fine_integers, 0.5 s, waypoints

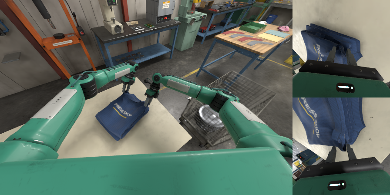R 539 -32 899, -40 38 -83, 61 -57 -55, 35. L 686 139 892, -37 34 -86, 63 -59 -50, 35. Base. Head -3 52. Camera 133 -5 1494, 62 -3 -79, -5 -100 0
53851,-3229,89865,-23765,-10222,3030,3523,68597,13944,89190,-24279,-10464,2844,3453,0,0,0,-505,9001

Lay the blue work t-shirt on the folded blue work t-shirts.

54800,-4279,93865,-25428,-10939,2114,3523,69596,13894,93190,-26216,-11355,1847,3453,8,-8,-3,-518,8994
